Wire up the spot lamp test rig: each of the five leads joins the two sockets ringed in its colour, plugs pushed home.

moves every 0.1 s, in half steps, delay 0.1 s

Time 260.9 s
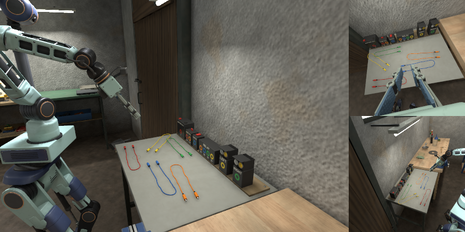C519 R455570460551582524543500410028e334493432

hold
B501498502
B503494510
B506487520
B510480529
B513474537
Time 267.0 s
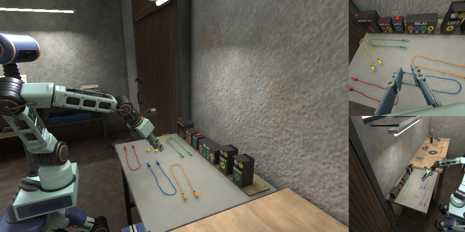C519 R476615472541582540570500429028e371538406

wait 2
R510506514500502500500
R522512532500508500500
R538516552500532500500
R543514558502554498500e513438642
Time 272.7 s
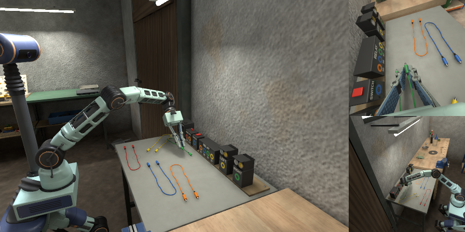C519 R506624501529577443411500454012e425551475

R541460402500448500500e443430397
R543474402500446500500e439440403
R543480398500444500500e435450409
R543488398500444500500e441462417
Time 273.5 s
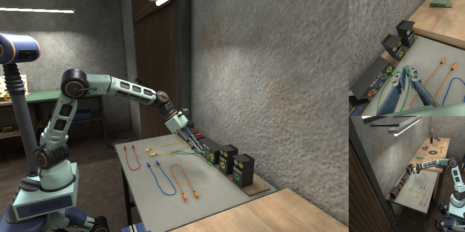C519 R525615458561577482473500404011e404536436

R555508399500444500500
R555512405500444498500e525588356
R555514415500446498500e533612364
R551516430500452498500
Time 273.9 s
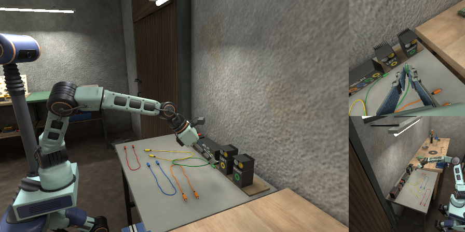C519 R537617438563577509514500401011e409553407

R542520454498462498500
R532518474498476498500
R522514490498490498500
R514508498
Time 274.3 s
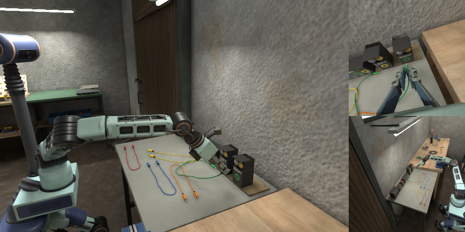C519 R545621428559577525538501407011e417568400

R506504500498500500500
hold
R500500502
hold
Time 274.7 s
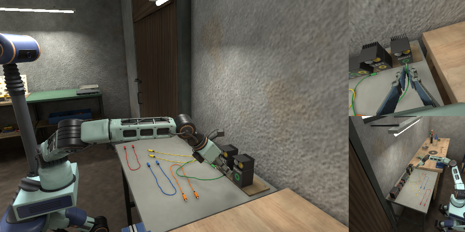C519 R546621428559577524538500408011e418569401

hold
hold
hold
R502512502494500504500
R504526504488500510500
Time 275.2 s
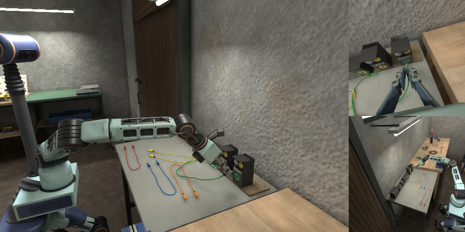C519 R546622429559578523538499408011e418569401

R508534506482500514500
R514530508480500516500
R518520510482500514500
R522512510484500512500
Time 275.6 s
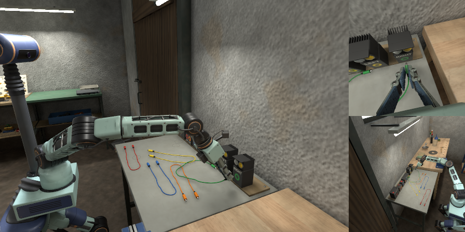C519 R549629430549586512539491408011e427570411

R522504508490500506500
R520502510
R520500508
R522498510
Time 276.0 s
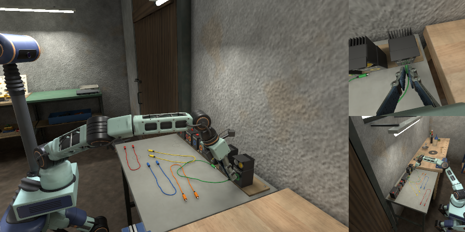C519 R553629432546588508539488409011e433573418

R526498514
R528496518
R524496518
R526496520
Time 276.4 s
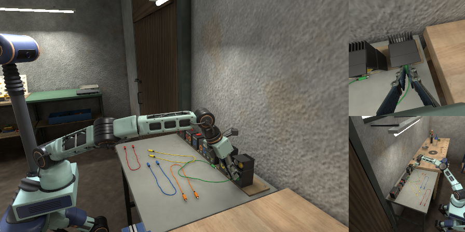C519 R555629433544589507539488409011e437576424

R524500518
R518502516
R508504508
R498502502
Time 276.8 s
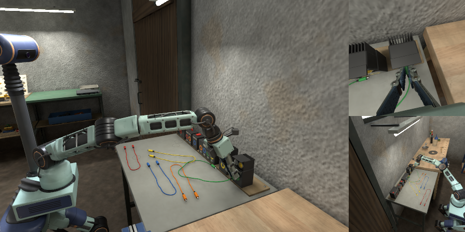C519 R555629433545589507539487409010e437576423

R496502500
hold
hold
R498502502500498500511
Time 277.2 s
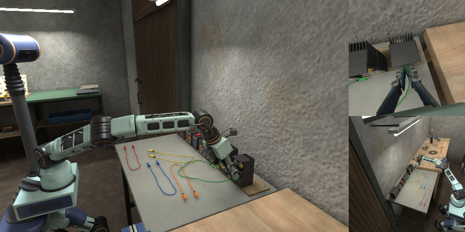C519 R555629433547588508539487409010e435574420

hold
hold
hold
R500498500
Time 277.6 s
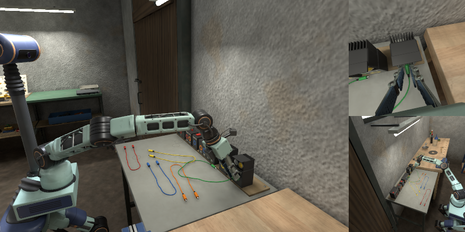C519 R555629433547588508540487409022e434574420

R494486502
R484468508502502500500e486482492
R466452530504510498500e468454490
R449448558504518496500e450428496
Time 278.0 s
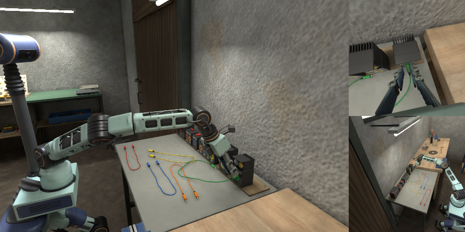C519 R551623436548587508537489408022e431569418

R441458583506528494500e444414511
R441476595508532494500e448418532
R443494603508534494500e456424550
R445504605508536492500e465434564
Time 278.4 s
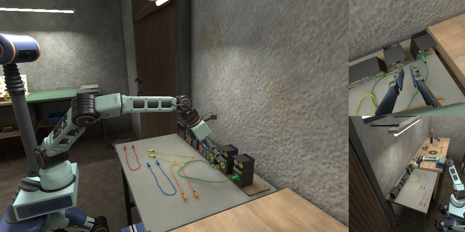C519 R539617456554584501514492401022e419551424

R447512608508538492500e471444576
R451518604508538492500e481458582
R457526596508536490500e491472580
R459532588506534490500e499486574
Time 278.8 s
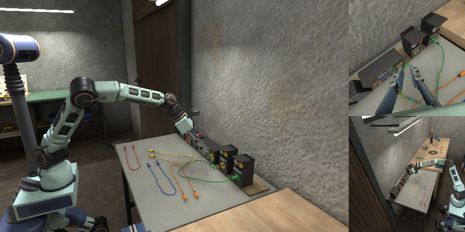C519 R528621478559580489486497401022e414541442

R469534566504526492500
R480534546502520494500
R490528524502512498500
R494522512
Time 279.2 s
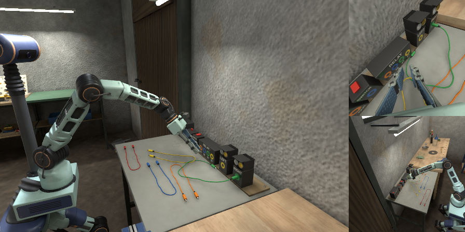C519 R523628489560577481471500404022e416541452

R498512502
R500506502
hold
hold
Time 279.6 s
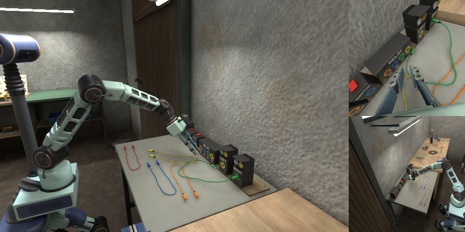C519 R523630489560578482471500404022e417541452

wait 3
R506508500
R512520500
R516534500500498500500
R518542498500496498500
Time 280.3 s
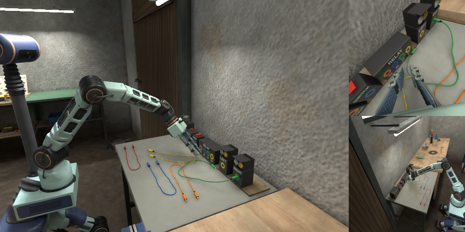C519 R524633489560578482471500404022e419544452

R514538500
R508526500500498500500
R504512500
R502506498
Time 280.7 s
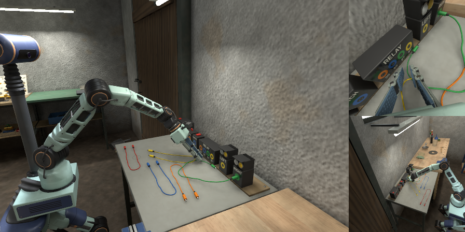C519 R527640489561578483473500404022e422546453

hold
hold
R500504500500500500490
R500504500500500500490
R500504498500500502490
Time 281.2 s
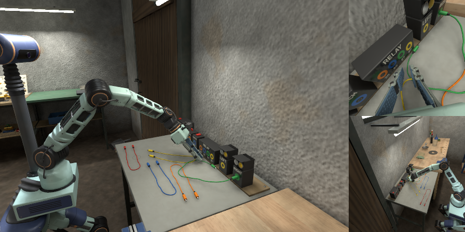C519 R527640489561577483473500404020e422546453

R500504500500500502484
hold
hold
hold
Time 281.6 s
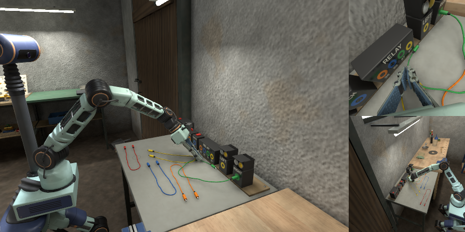C519 R527640489561578483473500404003e422546453

hold
R498500496
R496496490
R488492480
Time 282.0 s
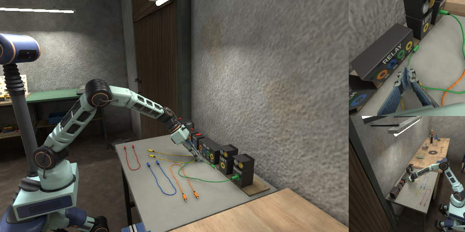C519 R527640489560578483473500404002e422546452

R476490474e476480480
R468492472
R464498472
R466502474
